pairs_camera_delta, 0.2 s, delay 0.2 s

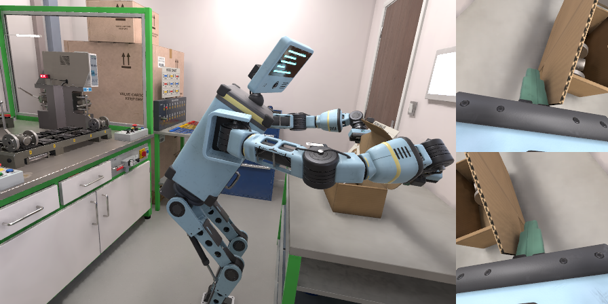R 613 101 925, 22 44 87, 94 15 -32, 0. L 686 -6 1344, -4 82 -57, -100 -7 -2, 0. Base. Camera 485, 6 -96 -26

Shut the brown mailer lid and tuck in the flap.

R: position x=-20 y=-1 z=+0 rotation rx=+0.0 ry=-0.2 rz=-0.1 grip=+15 | L: position x=-18 y=-3 z=+6 rotation rx=+0.0 ry=+0.4 rz=+0.1 grip=+15 | base forward=+0 left=+0 turn_left=+0.0
